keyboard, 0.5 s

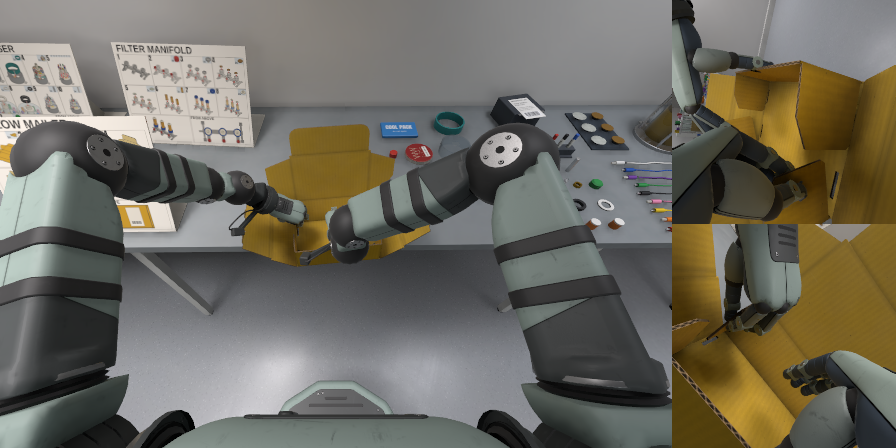R -6 598 384, -2 99 17, -14 -17 98, 81, tips 11 -11 103, 17 88 105, 4 90 105, -11 90 102. L -105 610 432, 3 93 37, -98 -4 18, 0, tips 14 -36 104, 18 -46 106, 3 -42 103, -10 -39 101. Base. Head 0 55. Camera 1465, 0 82 57, 100 0 0

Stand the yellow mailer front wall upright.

R> a5 w6 e1 x5 thumb 2 2 0 L> f10 s7 i17 l1 thumb -1 -1 -1 middle 0 -2 2 ring 0 1 -1
